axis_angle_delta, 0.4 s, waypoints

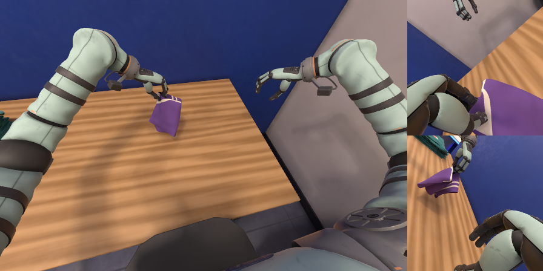R 484 -343 1040, 17 17 -97, 67 71 24, 38, tips 13 14 105, 18 65 105, 3 65 105. L 574 11 1010, 3 -5 -100, -20 98 -5, 0, tips 15 -37 102, 17 -49 105, 3 -45 104. Base. Head -15 45. Camera 148 -23 1339, 57 -18 -80, -26 -97 4

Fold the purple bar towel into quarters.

right position: 0.0 0.0 0.0; gripper: 3.8; thumb: 0.0 0.0 0.0; index: 0.0 0.0 0.0; middle: 0.0 0.0 0.0
left position: -0.7 0.6 1.0; rotation: -0.34 0.35 0.87 2.3; thumb: 0.1 -1.9 -1.0; index: 0.0 1.8 -0.8; middle: 0.1 0.4 -0.2
base: 0.0 0.0 0.0
head: 0.1 0.0
